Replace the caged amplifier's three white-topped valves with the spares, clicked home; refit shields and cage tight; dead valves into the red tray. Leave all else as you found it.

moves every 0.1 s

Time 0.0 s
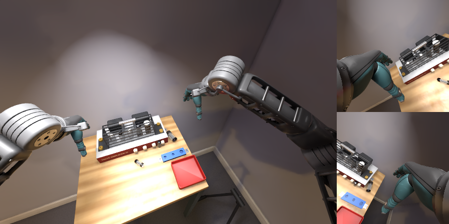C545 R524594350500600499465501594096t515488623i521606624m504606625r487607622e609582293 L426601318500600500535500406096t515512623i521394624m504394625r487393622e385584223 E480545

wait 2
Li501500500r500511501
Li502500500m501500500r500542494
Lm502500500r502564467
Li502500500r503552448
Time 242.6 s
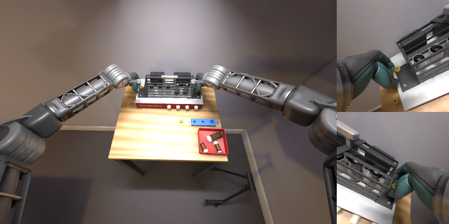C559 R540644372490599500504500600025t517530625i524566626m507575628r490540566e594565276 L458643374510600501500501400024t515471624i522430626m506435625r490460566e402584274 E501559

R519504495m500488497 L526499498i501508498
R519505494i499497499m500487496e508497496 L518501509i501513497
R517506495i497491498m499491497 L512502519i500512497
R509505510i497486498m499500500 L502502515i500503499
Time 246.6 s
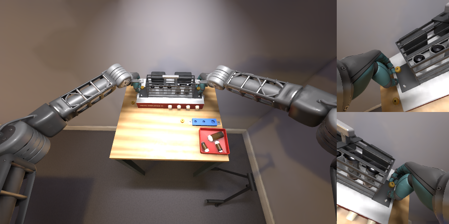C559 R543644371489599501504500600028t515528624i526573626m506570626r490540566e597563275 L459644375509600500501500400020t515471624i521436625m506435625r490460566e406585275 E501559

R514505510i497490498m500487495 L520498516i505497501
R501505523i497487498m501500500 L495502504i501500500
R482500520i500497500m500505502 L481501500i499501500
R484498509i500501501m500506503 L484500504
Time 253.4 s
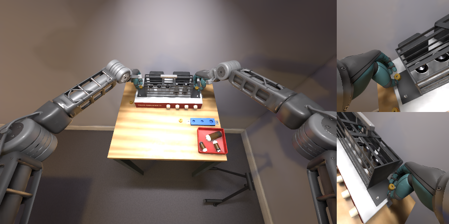C559 R541645374491599495453501588022t515528624i524565625m506565625r490540566e593575276 L460643380511599500498500400022t513472625i524435626m506435625r490460566e408585277 E501559

hold
R499500500 Lt502496499
R498500500
Lt503496499
hold
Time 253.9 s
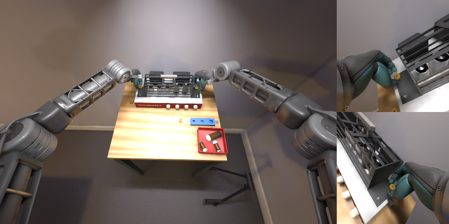C559 R541645374491599495453501588022t515528624i524565625m506565625r490540566e593575276 L460643380511599500498500400022t513472624i524435626m506435625r490460566e408585277 E501559

Lt503496499
Lt503496499
L497500503t504496499
L494500503
L492500490t503495499
L492500474e471495488
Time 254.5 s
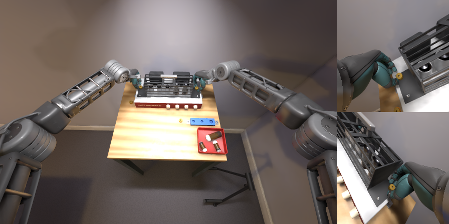C559 R541645374491599495453500588022t515528624i524565625m506565625r490540566e593575276 L458643379511599500498501400020t517469624i524435626m506435625r490460566e405586276 E501559

L498501476t500500501e478496490
L508500489t498503501
L517500497i499504499
R502499500 L521499498i500505499
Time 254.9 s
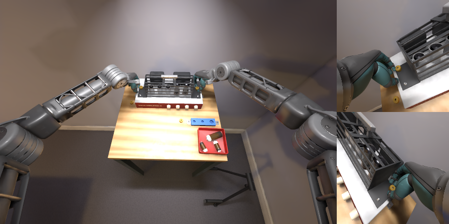C559 R540645375491599495453500588022t515528624i524565625m506565625r490540566e593575276 L457643373510599501499501400022t516470624i522432626m506435625r490460566e400585273 E501559

L525499498t499501500i501505499
L528499499t500501500i502506499
L527499510t500501500i503507498
L523500520
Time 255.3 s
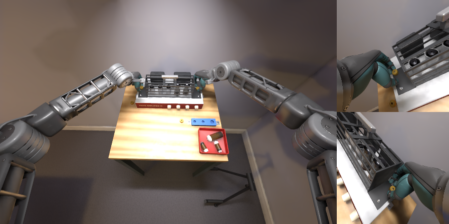C559 R540645375491599495453500588022t515528624i524565625m506565625r490540566e593575276 L462643375510599501500501400024t515471624i523431626m506434625r490460566e405585275 E501559

L508501516i501510497
L492501507i500499500
L486501502i500497501
L487502501i500496502
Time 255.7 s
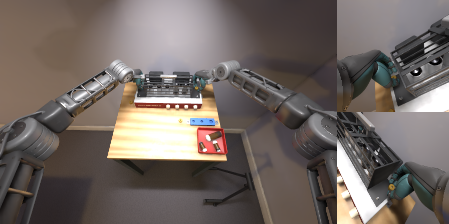C559 R541645374491599495453500588022t515528624i524566625m506565625r490540566e593575276 L462643379511599500498500400022t519474625i524437624m506435625r490460566e409585277 E501559

L491501502t495498500i500498501
Lt496496499
Lt497495499
Lt498494499
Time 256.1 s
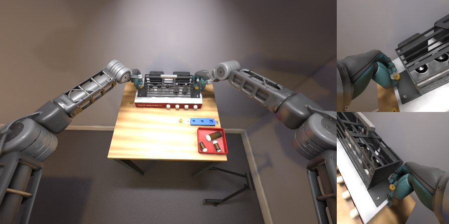C559 R541645374491599495453501588022t515528624i524565625m506565625r490540566e593575276 L460643380511599500498500400024t514474625i524435625m506435625r490460566e408585277 E501559

L499500501t500495499
L496500502t501495499
L493500502t502496499
L491501489
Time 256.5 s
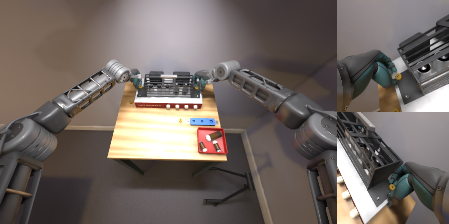C559 R541645374491599495453500588022t515528624i524565625m506565625r490540566e593575276 L458643380511599500498500400020t513470624i524435625m506435625r490460566e407586277 E501559

L492501474t502499500e471497487
L499501476t501502501
L509500489
L517499498
